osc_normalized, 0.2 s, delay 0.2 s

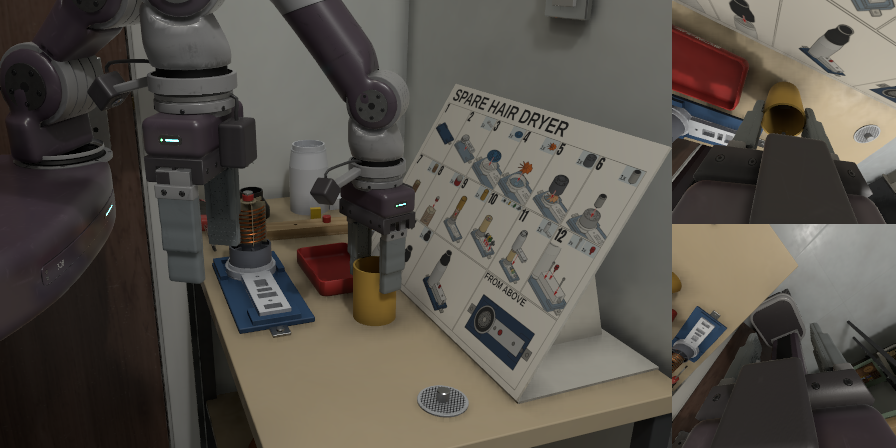R 316 -193 202, 1 0 -100, -26 -97 0, 71. L 487 53 62, 0 0 -100, 52 -85 0, 55. Base. Camera 411 -738 429, 3 93 -35, 100 -3 0

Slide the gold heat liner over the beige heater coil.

[0.000, 0.000, 0.000, 0.000, 0.000, 0.000, -0.52, -0.069, 0.048, 0.199, 0.000, 0.000, 0.000, 0.05, 0.000, 0.000, 0.000]
